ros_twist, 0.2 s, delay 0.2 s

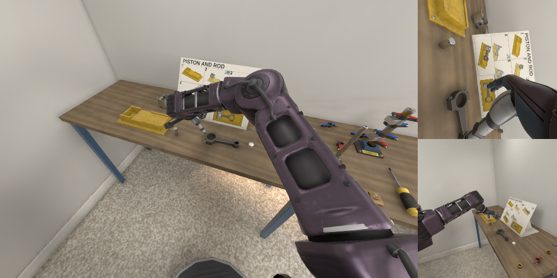R 628 -54 136, -3 -53 -85, 100 -3 -2, 81, tips 13 -11 103, 20 89 104, 5 90 105, -9 33 56, -18 33 50. Base. Camera 131 -12 565, 68 -9 -72, -13 -99 0

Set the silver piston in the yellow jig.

twist: {linear: {x: -0.001, y: 0.003, z: 0.001}, angular: {x: 0.00, y: 0.00, z: 0.00}}
gripper: {position: 0.081}
thumb: {thumb_x: 0.000, thumb_y: 0.000, thumb_z: 0.000}
index: {index_x: 0.000, index_y: 0.000, index_z: 0.000}
middle: {middle_x: 0.000, middle_y: 0.000, middle_z: 0.000}
ring: {ring_x: 0.000, ring_y: 0.000, ring_z: 0.000}
little: {little_x: 0.000, little_y: 0.000, little_z: 0.000}
cmd_vel: {linear: {x: 0.033, y: 0.088}, angular: {z: -0.07}}
